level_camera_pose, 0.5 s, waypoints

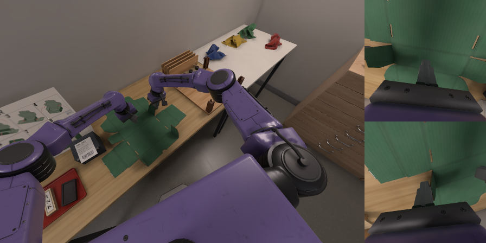R -165 643 515, -22 97 -1, -72 -17 -67, 0. L -277 644 414, 12 99 12, -73 17 -66, 0. Base. Camera 694, 0 85 53, 100 0 0
R459661379478597499428483433000 L431661353512599512427517434000 B500500500

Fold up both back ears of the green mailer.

R477649387492599508427499432000 L421649340500600500426500432000
